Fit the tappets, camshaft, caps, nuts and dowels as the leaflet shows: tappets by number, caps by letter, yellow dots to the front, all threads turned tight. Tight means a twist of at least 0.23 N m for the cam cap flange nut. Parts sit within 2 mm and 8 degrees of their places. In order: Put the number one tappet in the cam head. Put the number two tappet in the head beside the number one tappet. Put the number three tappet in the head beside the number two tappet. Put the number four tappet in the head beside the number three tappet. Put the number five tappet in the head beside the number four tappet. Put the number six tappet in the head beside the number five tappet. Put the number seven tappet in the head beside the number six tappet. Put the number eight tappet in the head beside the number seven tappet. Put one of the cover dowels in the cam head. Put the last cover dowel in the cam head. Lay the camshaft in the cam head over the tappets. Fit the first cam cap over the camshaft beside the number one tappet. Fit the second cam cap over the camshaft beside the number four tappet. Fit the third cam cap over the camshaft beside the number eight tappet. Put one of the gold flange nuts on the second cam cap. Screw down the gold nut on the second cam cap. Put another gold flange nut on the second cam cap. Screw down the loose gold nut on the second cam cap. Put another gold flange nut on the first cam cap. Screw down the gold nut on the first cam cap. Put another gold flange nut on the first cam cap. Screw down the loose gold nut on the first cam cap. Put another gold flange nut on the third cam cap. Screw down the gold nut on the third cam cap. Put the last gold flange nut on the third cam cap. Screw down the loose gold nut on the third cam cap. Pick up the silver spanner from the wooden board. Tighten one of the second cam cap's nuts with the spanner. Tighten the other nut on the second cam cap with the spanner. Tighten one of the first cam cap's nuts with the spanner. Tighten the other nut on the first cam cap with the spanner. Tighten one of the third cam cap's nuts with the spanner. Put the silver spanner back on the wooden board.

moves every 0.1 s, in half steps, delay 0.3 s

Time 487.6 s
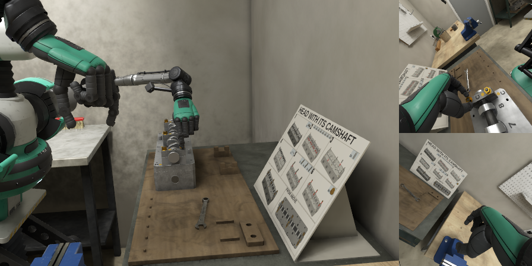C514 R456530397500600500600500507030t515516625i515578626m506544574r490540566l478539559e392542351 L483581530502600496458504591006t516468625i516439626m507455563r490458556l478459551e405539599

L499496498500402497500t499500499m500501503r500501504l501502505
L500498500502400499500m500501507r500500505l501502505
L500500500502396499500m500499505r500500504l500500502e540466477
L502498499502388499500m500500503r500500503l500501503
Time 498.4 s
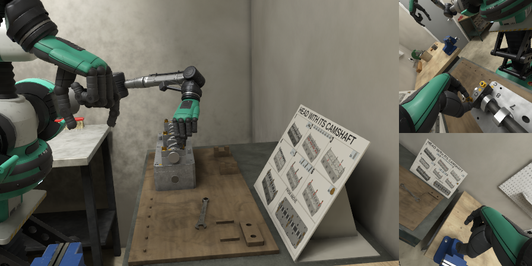C514 R456530396500600500600500507030t515516625i515578626m506544574r490540566l478539559e392543351 L484581529500600495504505600005t516468625i516440625m506455562r490458556l478458551e413541595

L500498500499396498500t500502500i500501500r500500501
L500498500502400499500i500501500
L500498500502400499500t500501499m500500502r500501502l501501502e502478496
L500500500502398499500t499500499i500499500m500500504r500500503l500501503
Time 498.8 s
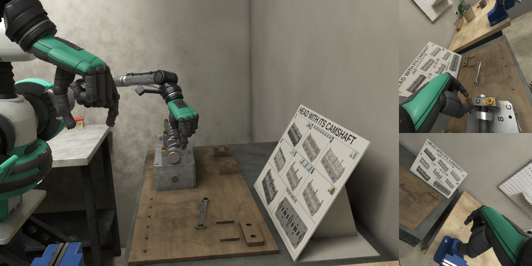C514 R456530396500600500600500507030t515516625i515578626m506544574r490540566l478539559e392543351 L483581529503600496432505573007t517469625i516438625m506455563r490458556l478458551e400540601

L500498500502394499500m500501504r500501503l501502505
L502500499502386499500e573456454
L503498500504376499500m500502505r500500502l500500502
L503498500504372499500r500500502l500500502e602452413
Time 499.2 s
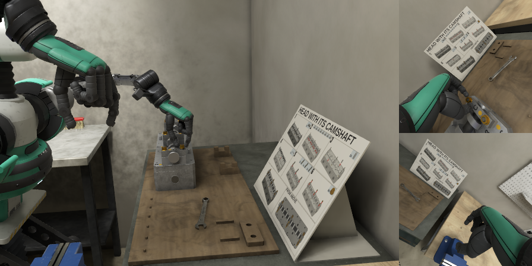C514 R456530397500600500600500507030t515516625i515578626m506544574r490540566l478539559e392543351 L483581529504600498401504513008t516470624i516438625m506456566r490458559l478459554e404536599

L502498499503370500500m500501504r500500502e598458401
L502498499504370502500m500500502r500500502e579440390
L500496500506386501500m500499502r500500502l501500501e553430395
L498494501507430499500r500500502
